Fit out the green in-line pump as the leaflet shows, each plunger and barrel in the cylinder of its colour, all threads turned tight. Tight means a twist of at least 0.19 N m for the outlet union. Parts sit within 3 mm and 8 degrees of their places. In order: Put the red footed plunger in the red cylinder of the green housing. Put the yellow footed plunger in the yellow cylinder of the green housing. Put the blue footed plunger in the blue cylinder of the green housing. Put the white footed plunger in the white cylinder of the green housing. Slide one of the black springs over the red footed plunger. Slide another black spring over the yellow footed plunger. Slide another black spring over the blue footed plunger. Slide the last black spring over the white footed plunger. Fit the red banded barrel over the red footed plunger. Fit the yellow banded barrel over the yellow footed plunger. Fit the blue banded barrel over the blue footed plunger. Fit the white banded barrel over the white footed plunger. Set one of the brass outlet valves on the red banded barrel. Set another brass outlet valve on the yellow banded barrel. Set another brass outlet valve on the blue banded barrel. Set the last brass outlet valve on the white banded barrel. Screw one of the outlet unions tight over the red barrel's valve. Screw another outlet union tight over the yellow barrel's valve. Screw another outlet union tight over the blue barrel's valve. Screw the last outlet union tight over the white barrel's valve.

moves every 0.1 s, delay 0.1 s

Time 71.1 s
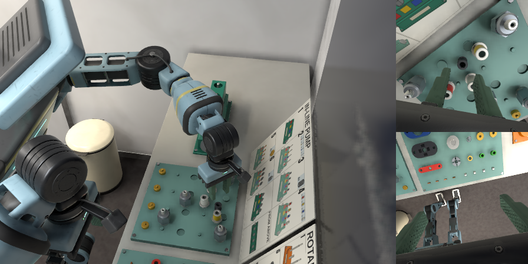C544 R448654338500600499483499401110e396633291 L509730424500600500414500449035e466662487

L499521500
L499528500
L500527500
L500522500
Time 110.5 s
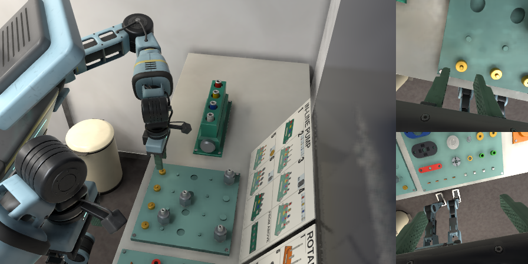C544 R448654338500600499483499401110e396633291 L466734459500600500483500401037e450661533

L500526500
L500517500e502505497
L500508500
hold
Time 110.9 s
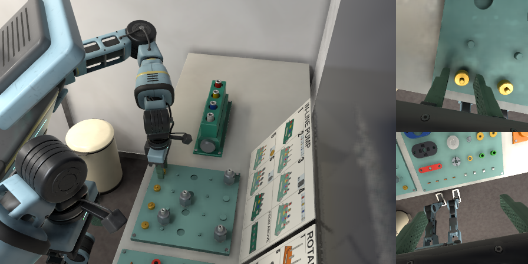C544 R448654338500600499483499401110e396633291 L466746459500600500483500401037e451666532

hold
L500500500500500500463
hold
hold
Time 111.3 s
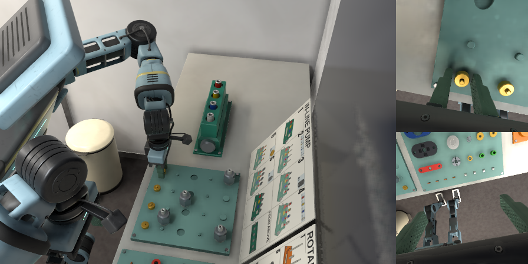C544 R448654338500600499483499401110e396633291 L466746459500600500483500401022e451666532

hold
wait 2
L500493500
L500484501
L503473505
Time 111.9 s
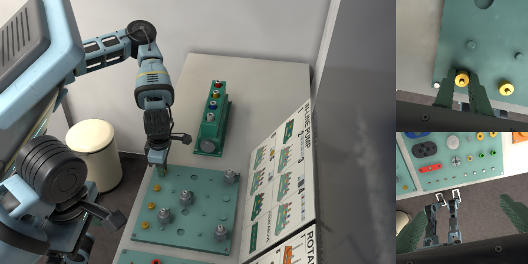C544 R448654338500600499483499401110e396633291 L466745459500600500483500401020e451665532

L506467511
L513469524
L521474536
L525477542e477490524
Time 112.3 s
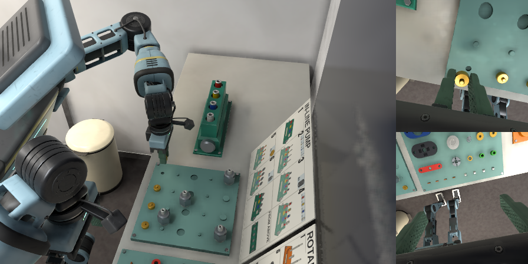C544 R448654338500600499483499401110e396633291 L469732465500600500483500401020e446660537

L525479542
L524480542
L525480542
L525479542500500500500
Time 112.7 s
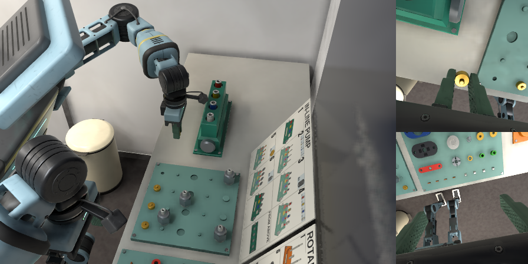C544 R448654338500600499483499401110e396633291 L480723483500600500483500401020e437658547

L525479542
L525480543
Re500501500 L525480543e494494504
L526483543
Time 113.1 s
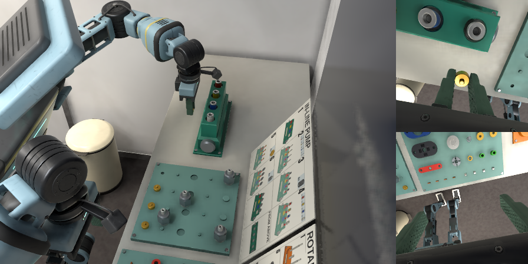C544 R448654338500600499483499401110e396633291 L491714502500600500483499401020e431657551

L526487544
L527493545
L527497545
L527498544
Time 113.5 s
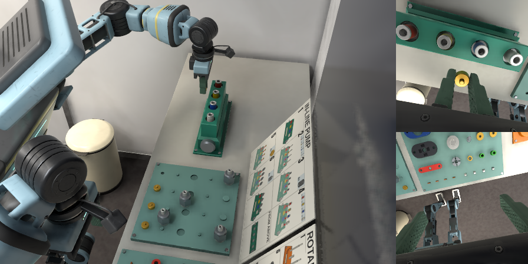C544 R448654338500600499483499401110e396633291 L502709521499600500483499401020e431656551

L525499541e511497491
L520499532e511497491
L514500523501500499500e509499493
L507501512e505500497
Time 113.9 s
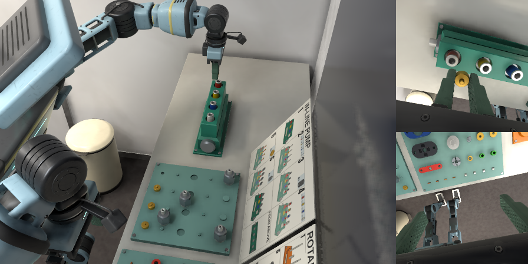C544 R448654338500600499483499401110e396633291 L513708538499600499483499401020e436655547

Le501499499
hold
hold
hold
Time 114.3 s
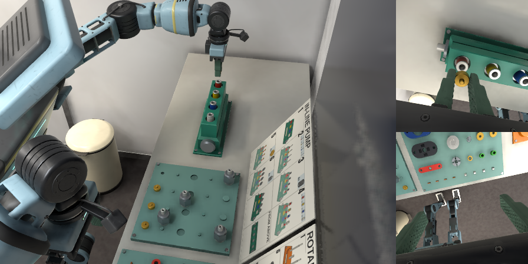C544 R448654338500600499483499401110e396633291 L514708541500600500483500401020e437655546

hold
L501508500
L502515500
L501516500
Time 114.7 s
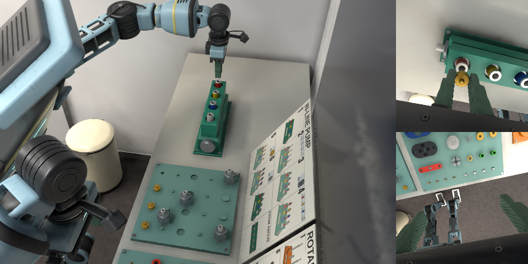C544 R448654338500600499483499401110e396633291 L515710541500600500483500401020e437656546

L501511499
L500509500
L500507500
L500505500
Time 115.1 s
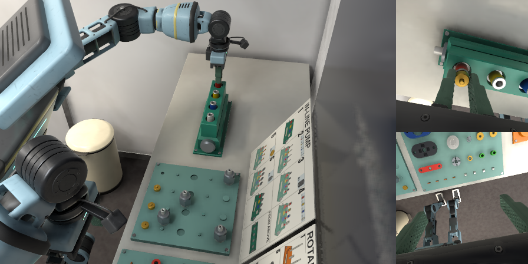C544 R448654338500600499483499401110e396633291 L515715541500600500483500401020e437658546

L500502500500500500514
hold
hold
hold
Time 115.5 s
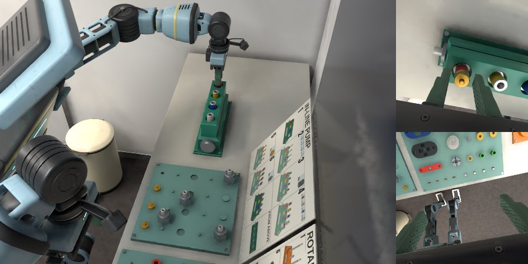C544 R448654338500600499483499401110e396633291 L515716541500600500483500401034e437658546

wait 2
L500488500
L498478497
L491478484
Re500501500 L484486470e489493508
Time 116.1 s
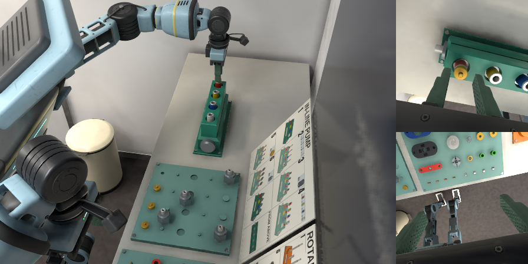C544 R448654338500600499483499401110e396633291 L514710540500600500483500401034e437657546

L479496460e489494508
L477503456
L476506455
L476508455
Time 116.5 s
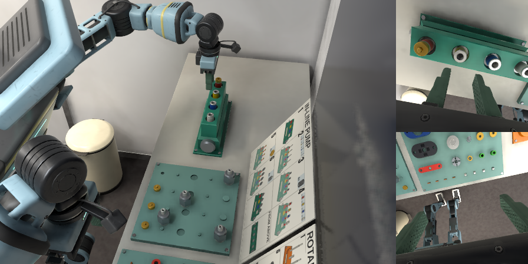C544 R448654338500600499483499401110e396633291 L505709522501600501483501401034e433655549

L476509455
L476510455
L477511455e507500495
L477512455e510498493
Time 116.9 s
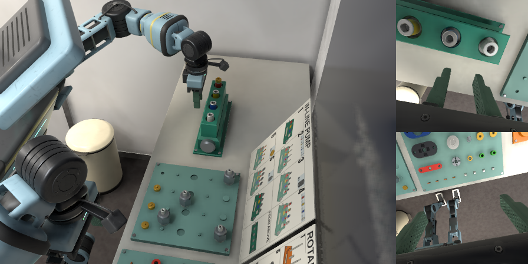C544 R448654338500600499483499401110e396633291 L495713503501600501483501401034e432657550

L477512455e511499492
L476513456e514499489
L477512456e516498486
L477512456
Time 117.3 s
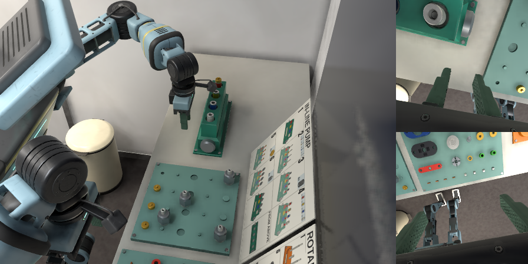C544 R448654338500600499483499401110e396633291 L486717486501600500483500401034e437656546

L477513456
L477512456
L477512456e523500471
L478512456e523500469
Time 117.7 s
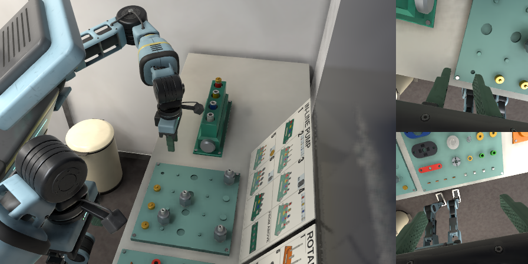C544 R448654338500600499483499401110e396633291 L474723464500600500483500401034e445656538

L478511457e522500467
L480511461e520502467
L484509469500500500500
L489506479
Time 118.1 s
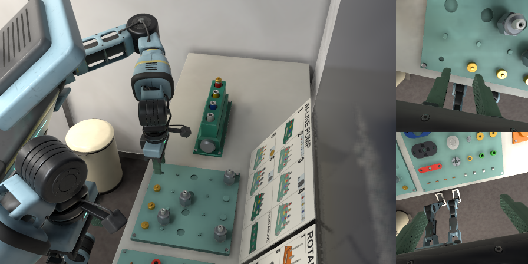C544 R448654338500600499483499401110e397633291 L466727448500600500483500402034e455656524

L494502489
hold
hold
hold
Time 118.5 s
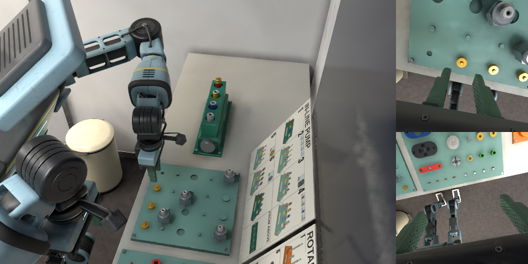C544 R448654338500600499483499401110e397634291 L463729443500600500483500401034e458657518

L500512500
L500524500
L501532500
L501532500e502516496
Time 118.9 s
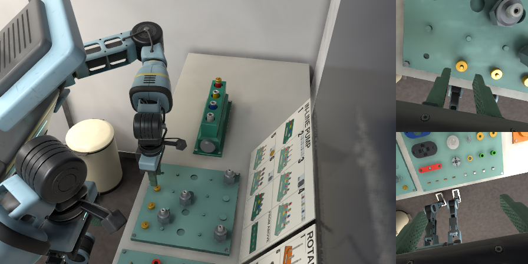C544 R448654338500600499483499401110e397634291 L463736442500600500483500401034e458660518

L500526500e502510495
L500517500e501507497
L500509500
hold
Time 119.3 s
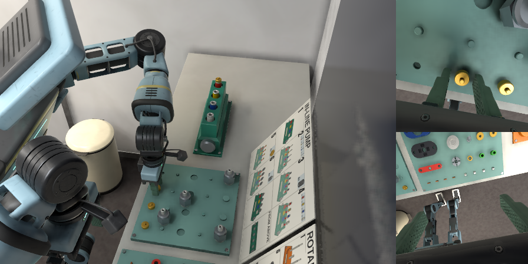C544 R448654338500600499483499401110e396633291 L463746442500600500483500401034e459665516

hold
L500500500500500500466
hold
hold
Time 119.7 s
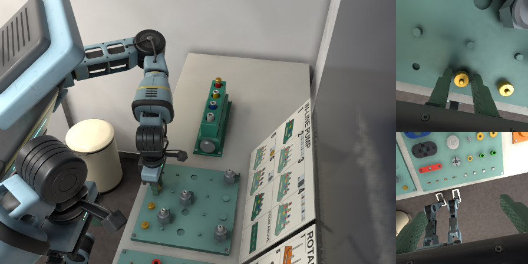C544 R448654338500600499483499401110e396633291 L463746442500600500483500401023e459666516

hold
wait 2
L500492500
L500483501
L503473506
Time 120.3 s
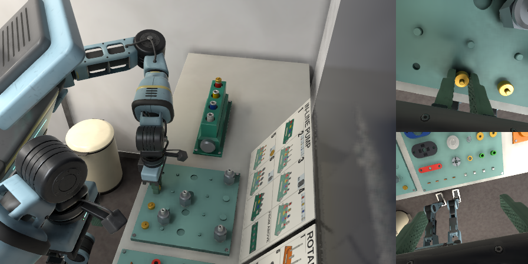C544 R448654338500600499483499401110e396633291 L463745442500600500483500401020e459665516

L507467513
L514468525
L521474536e481485532
L525477542
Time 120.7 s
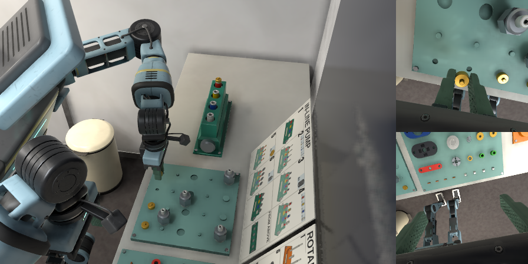C544 R448654338500600499483499401110e396633291 L466732448500600500483500401020e455659523

L525478543
L525479543
L525480543
L525479543500500500500
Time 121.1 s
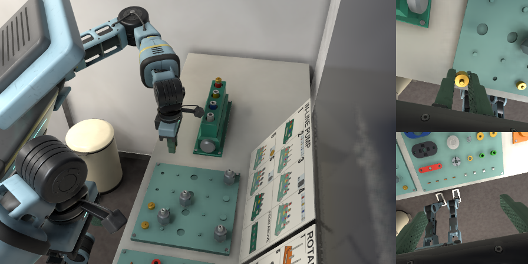C544 R448654338500600499483499401110e396633291 L477723467500600500483500401020e446656537

L525479543e483495518
L525480543e484495514
L525480543e488496510
L525485544e491500508
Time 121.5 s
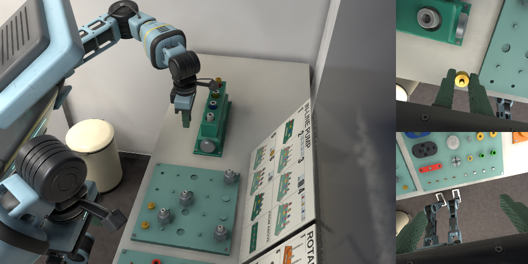C544 R448654338500600499483499401110e396633291 L488713486500600499483500401020e438654545

L526489545e493500506
L527494546e496499503
L528496546
L527498544
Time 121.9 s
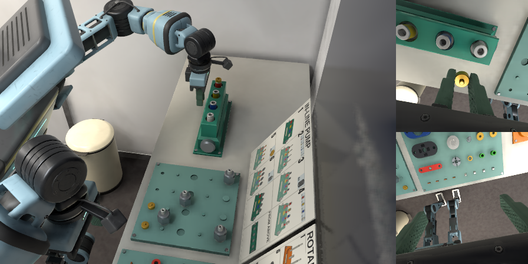C544 R448654338500600499483499401110e396633291 L499709505500600500483500401020e435654548

L525498541
L520499533
L514499524
L507500512
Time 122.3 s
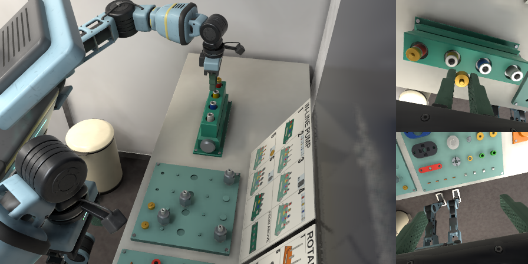C544 R448654338500600499483499401110e396633291 L510708523500600500483500401020e436655547

hold
hold
hold
L501507500
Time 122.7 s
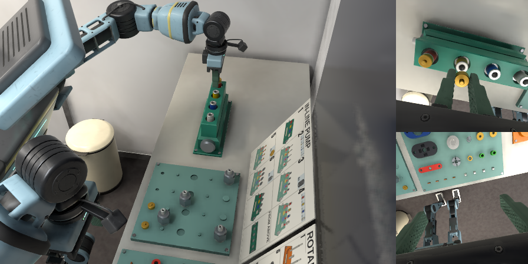C544 R448654338500600499483499401110e396633291 L512708526500600500483500401020e437655546

L502515500
L501516500
L500512499
L500509499
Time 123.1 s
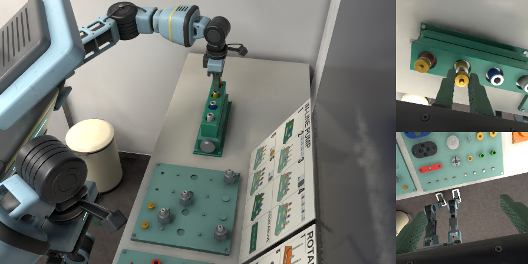C544 R448654338500600499483499401110e396633291 L512713526500600500483500401020e437657546

L500508500
hold
L500501500500500500514
hold
